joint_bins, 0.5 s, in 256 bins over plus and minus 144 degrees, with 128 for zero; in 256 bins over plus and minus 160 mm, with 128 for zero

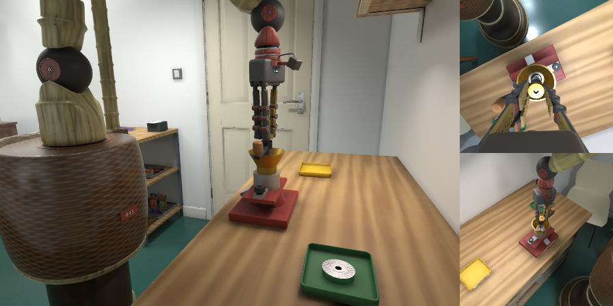R joints -21 7 32 95 0 46 -141, 526 195 226, 0 0 -100, 31 95 0, 30. Torso joints 263. Base. Camera 755 -520 346, -42 88 -23, 91 42 -3

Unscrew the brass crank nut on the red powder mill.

128 128 128 128 128 128 110 88 128 128 128 128
